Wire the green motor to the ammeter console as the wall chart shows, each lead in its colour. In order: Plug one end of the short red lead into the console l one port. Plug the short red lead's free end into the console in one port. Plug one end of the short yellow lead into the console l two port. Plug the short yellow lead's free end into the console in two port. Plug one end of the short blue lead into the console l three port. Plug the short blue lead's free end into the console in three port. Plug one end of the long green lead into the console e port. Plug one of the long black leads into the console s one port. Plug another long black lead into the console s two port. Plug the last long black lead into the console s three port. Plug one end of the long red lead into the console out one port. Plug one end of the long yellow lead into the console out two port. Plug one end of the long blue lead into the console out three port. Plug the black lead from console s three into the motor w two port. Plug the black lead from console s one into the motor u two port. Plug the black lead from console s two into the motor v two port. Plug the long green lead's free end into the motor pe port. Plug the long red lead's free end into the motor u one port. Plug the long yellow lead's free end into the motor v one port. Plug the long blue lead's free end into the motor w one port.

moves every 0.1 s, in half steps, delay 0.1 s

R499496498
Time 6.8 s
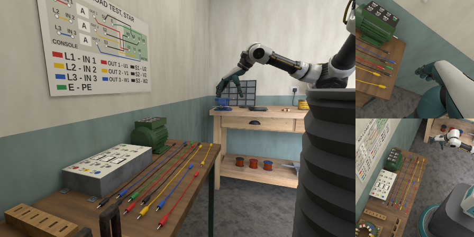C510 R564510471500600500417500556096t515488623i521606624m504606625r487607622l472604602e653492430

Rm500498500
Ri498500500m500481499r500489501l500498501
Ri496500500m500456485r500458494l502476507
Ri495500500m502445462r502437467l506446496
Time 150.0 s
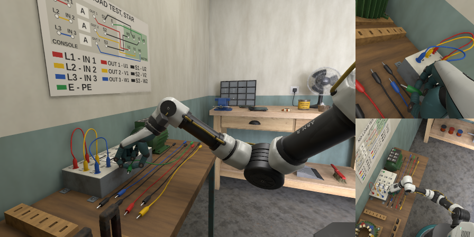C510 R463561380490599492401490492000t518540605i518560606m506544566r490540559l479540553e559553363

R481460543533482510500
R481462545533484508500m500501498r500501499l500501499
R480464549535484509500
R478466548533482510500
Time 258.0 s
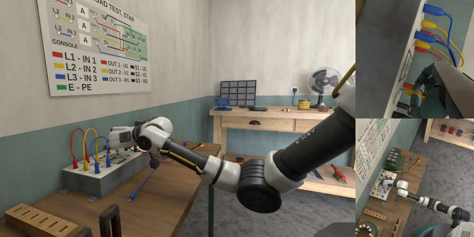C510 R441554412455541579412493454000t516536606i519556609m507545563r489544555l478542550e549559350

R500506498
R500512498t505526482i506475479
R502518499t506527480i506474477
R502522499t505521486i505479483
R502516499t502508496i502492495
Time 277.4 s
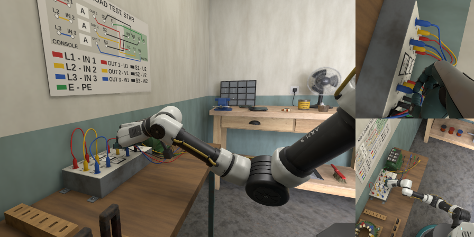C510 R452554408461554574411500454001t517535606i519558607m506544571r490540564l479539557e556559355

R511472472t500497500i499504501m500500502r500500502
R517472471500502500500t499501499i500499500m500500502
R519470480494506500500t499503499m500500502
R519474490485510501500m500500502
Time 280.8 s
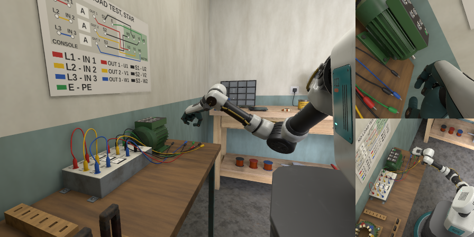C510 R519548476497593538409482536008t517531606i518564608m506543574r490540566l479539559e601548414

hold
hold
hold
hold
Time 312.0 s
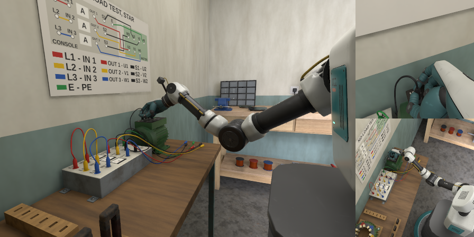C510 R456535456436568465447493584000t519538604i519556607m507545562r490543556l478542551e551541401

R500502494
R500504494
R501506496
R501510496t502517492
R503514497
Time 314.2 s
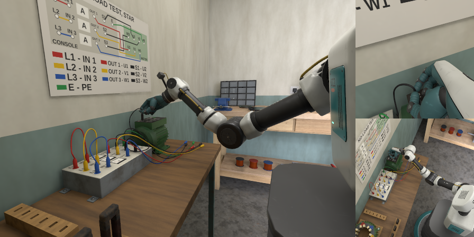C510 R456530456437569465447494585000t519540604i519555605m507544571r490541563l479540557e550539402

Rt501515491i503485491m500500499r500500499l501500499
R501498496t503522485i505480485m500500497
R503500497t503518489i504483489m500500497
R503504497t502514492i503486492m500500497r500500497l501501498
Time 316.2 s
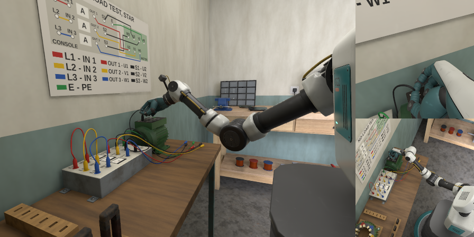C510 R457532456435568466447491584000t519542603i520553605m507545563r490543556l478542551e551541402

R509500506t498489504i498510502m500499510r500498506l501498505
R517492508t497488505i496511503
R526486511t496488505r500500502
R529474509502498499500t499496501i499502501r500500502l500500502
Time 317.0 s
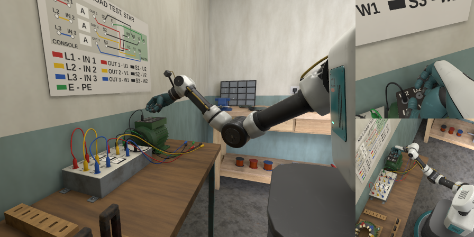C510 R466528461440573467444492582008t517530607i518564608m507543574r490540565l478540558e557539408

R554508515527482482500
R554514513530480481500l501499501
R556516514530480481500
R556516514530480481500
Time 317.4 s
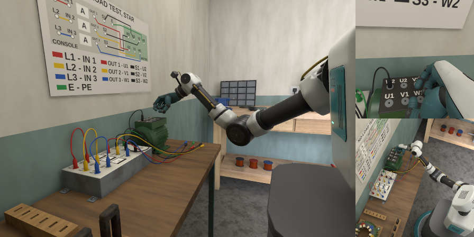C510 R476530464452584474434485573007t517531607i518563608m507543574r490540566l478539559e561539411

R554518513529482482500
R554522513529482482500
R554524513530480481500
R554526513528480480500
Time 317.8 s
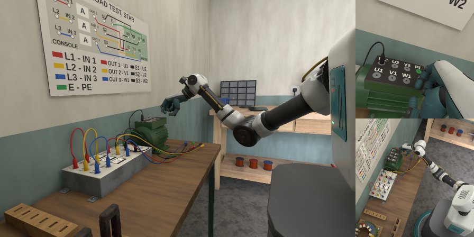C510 R488534468467593488422480560007t517531607i518563608m507543574r490540566l479539560e569541414

R556530514528482480500
R556532514530482481500
R554534513530480481500
R554534513529480482500
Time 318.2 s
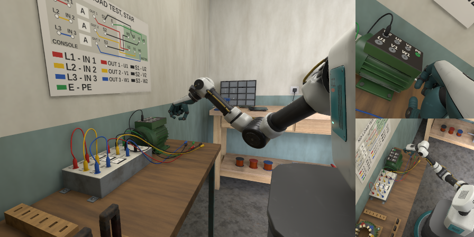C510 R501542473482598506411481543007t517531607i518563608m507543574r490540566l479539560e582544416

R554536513529482482500
R554540513529482482500
R554544513530482481500
R554546513528482480500
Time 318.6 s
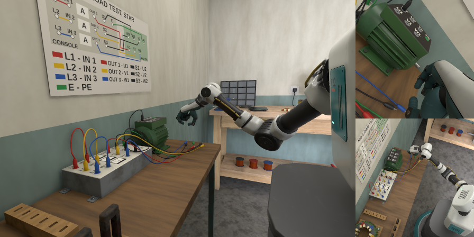C510 R513551477493597525405486527007t517531607i518563608m507543574r490540566l479539560e595547416

R554548513528482480500
R553548511527482482500
R549544510527482484500
R537534507519486488500
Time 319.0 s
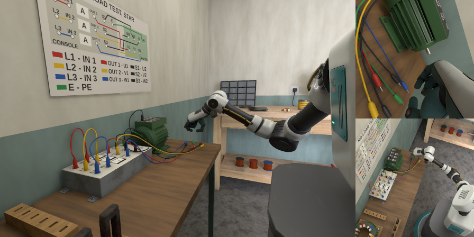C510 R523560480501591541401494514007t517531607i518563608m507543574r490540566l479539560e605547416

R525522506513492491500
R512510501507496496500
hold
hold
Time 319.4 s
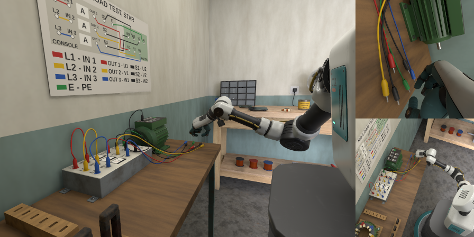C510 R529565482503586550400500506007t517531607i518563608m507543574r490540566l479539560e613547415

hold
R500508498500498500500
R501522496500496500500
R501536494498492500500
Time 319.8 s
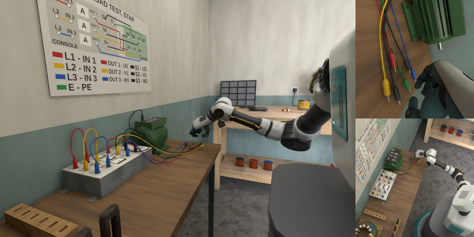C510 R529567482503586551400500505007t517531607i518563608m507543574r490540566l479539560e614547415

R501542494500490500500
R501538496
R501532496
R499520496
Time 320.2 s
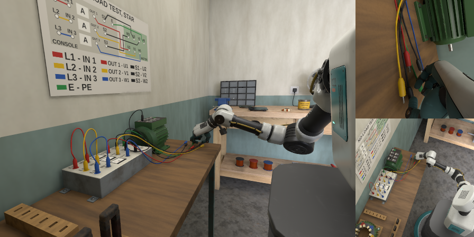C510 R529576481500586551400500500007t517531607i518563608m507543574r490540566l479539560e614550412

R500512498t501504500i501495500
R500506498t501500500
R502508499
R502508499498500500500t500498500i500495500
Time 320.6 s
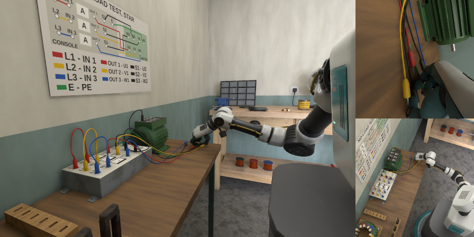C510 R528577481500586551400500500004t517532606i518560608m507543574r490540566l479539560e614550411

hold
hold
Ri500496501
Rt501502500i500499500
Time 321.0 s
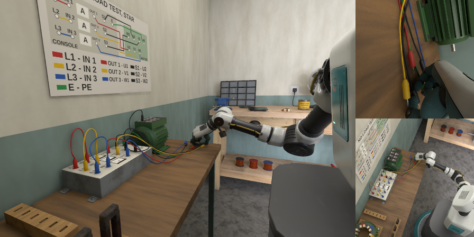C510 R528577481499586550400499500004t517531606i519557607m507543574r490540566l479539560e614550411

R505500497t501506498i501496498m500500498r500500497l500500498
R505488497t501510496i501493496m500500497
R497482497i501492496m500500497r500500497l501500497
R484482498i501493497m500500497r500500497l501501497
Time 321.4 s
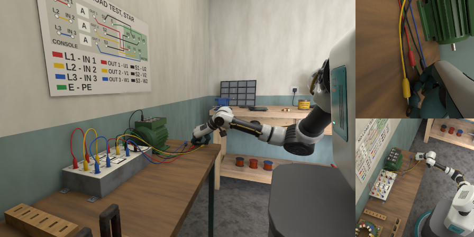C510 R529577482500587550400500500001t517534606i519556606m507543572r490540564l479539558e614550412

R480494497t501505498i501495499m500500497r500500497
R486506497t501504498i501496499m500500497r500500497l500500498
R497510497t500502499i500498499m500500499r500500499
Rt500500499i500500499m500500502r500500502l500500501
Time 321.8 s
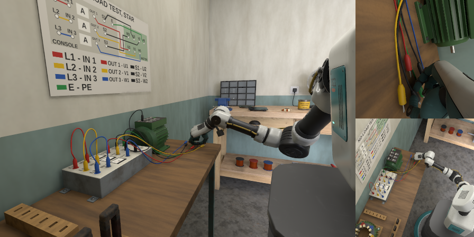C510 R525577481500587550400500500001t517534607i519556607m507543568r490540560l479539555e610552411

Rt500498500i500502500r500500502l500500502
Rt500496501i500503500
Rt500497500
hold
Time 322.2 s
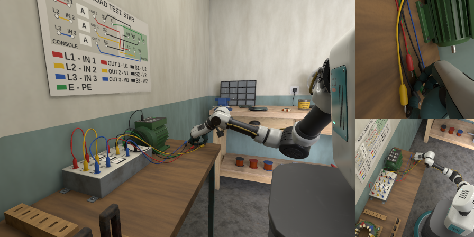C510 R526577481500587550400500500004t517531606i519558607m507543570r490540562l479539557e610552410

R500500498
R500502498i499501500
R501504496t501504500i500497501m499500504r500500504l500500503
R501506496
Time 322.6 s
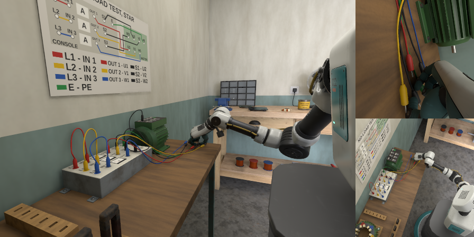C510 R526577481500586550400500500005t517531606i518558606m507543571r490540563l479539557e610552410

Rt501504501
Rt501500500i500500501
Rt501504499i501497499m500500499r500500499l500500499
Rt501508497i501493497m500500497r500500497l501500497
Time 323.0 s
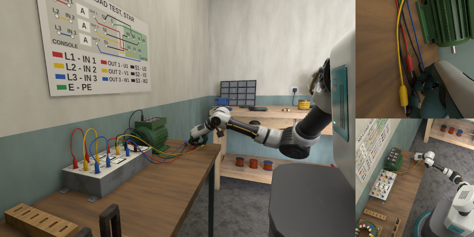C510 R525577481500586550400499500002t517533606i519557607m506543574r490540566l479539560e609552410

Rt502510496i502491496
Rm500500497r500500497l501501497
R502506499t502510495m500500497r500500497l501500498
Ri501491496m500500497r500500497l500500498
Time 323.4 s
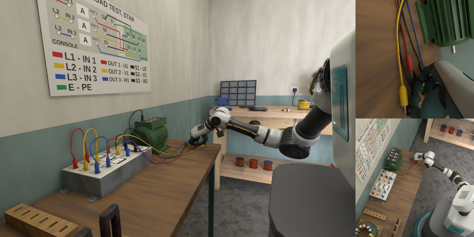C510 R525577481500586550400499500000t517534606i520557607m506543570r490540563l479540556e609552410

Rm500500497r500500497l500500498
R503506497t502512494i501489495m500500497r500500497l500500498
R502500499t502515492i502487493m500500497l500501498
R502492499i502486492m500500497r500501498l500501498
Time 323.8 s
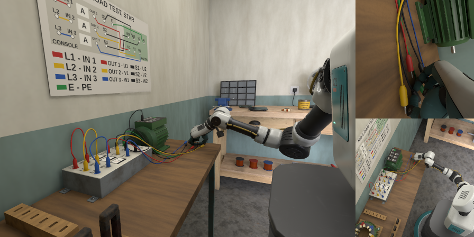C510 R525577481499586550400499500000t517535606i519557607m506543567r491540559l479540554e610552410

R499474498498502500500
R491452496495504503500t503514492i503487493m500501498r499501498l500501499
R477430492488508507500t502509495i501492496l500501499
R467420490483512510500t501508496i501493497r499501499
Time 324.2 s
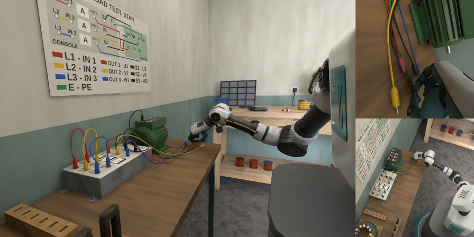C510 R524570481499589546400498503001t517534607i519556608m506544563r490541557l478541552e608550413

R455414489476516515500t501508496m500501499r500502499
R450416487471518516500
R448420487471518516500
R448424487471520516500
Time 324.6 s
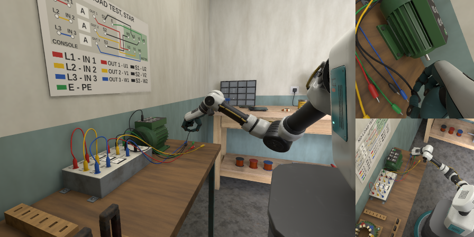C510 R515556479495595532402490515001t517534607i519556608m506545562r490542556l478542551e598547416

R450428487471520518500
R450434487471520518500
R450438486471518516500
R450444486471518516500
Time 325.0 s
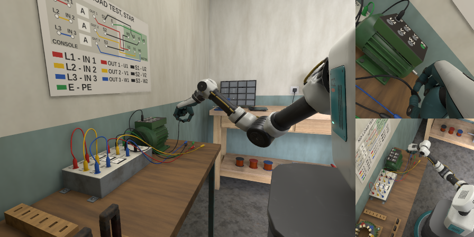C510 R504542476487598513406483531001t517534607i519556608m506545562r490543556l478542551e583543418

R450448487471520516500
R450456487471520518500
R448460487471518518500
R450464486471518516500
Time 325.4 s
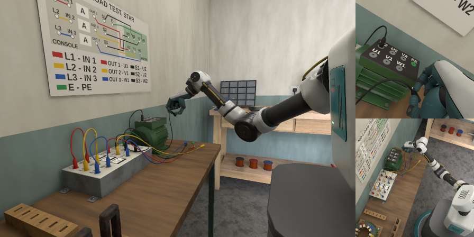C510 R493533473476597494414481547001t517534607i519556608m506545562r490543556l478542551e571537417

R450468486471520516500
R448474485471520516500
R448480485471520518500
R450484486471520518500
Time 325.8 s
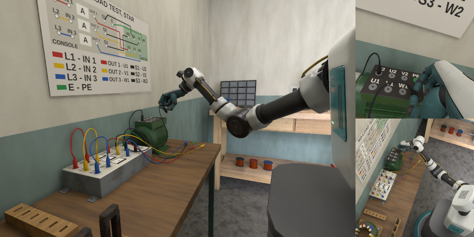C510 R481527470464591479423484562001t517534607i519556608m506545562r490543556l478542551e562533416

R450490486471520518500
R450494486473518516500
R448500485471518516500
R450504486471520516500
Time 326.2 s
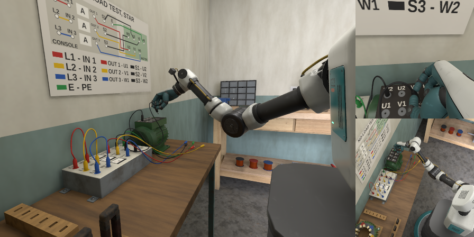C510 R470526467450580467434490574001t517534607i519556608m506545562r490543556l478542551e557532413

R452506486473520516500
R456510487476518515500
R466508489483512512500
R479504493488508507500
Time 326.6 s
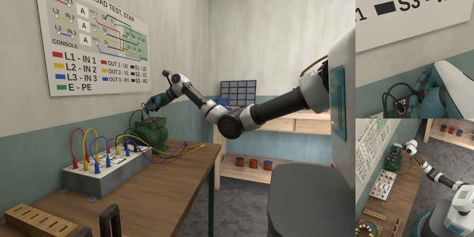C510 R460528465438567460445498583001t517534607i519556608m506545562r490543556l478542551e552533409

R491500494
hold
hold
hold
hold
